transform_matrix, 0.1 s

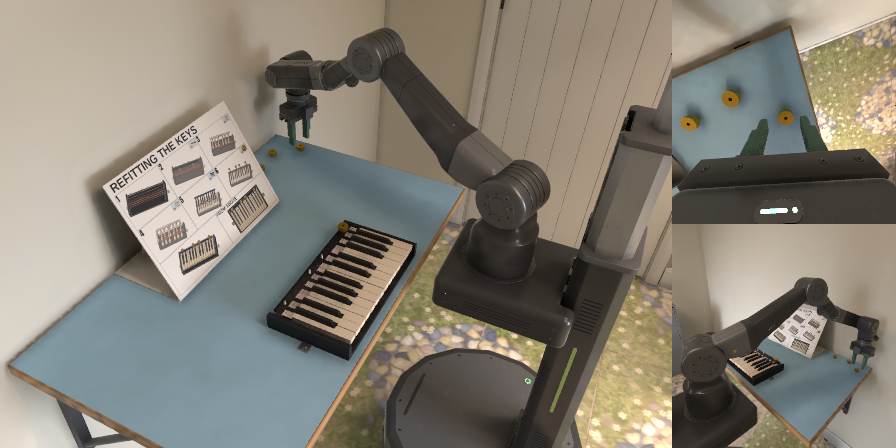R 732 -262 47, 0 0 -100, -26 -97 0, 45. Base. Camera -75 1109 1004, 35 -70 -63, -89 -45 1
matrix: 0.965 -0.261 -0.004 0.732 -0.261 -0.965 0.003 -0.262 -0.005 -0.001 -1.000 0.047; gripper: 0.045
base: 0.000 0.000 0.000

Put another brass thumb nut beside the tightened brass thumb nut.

matrix: 0.965 -0.261 -0.003 0.732 -0.261 -0.965 0.002 -0.265 -0.004 -0.001 -1.000 0.030
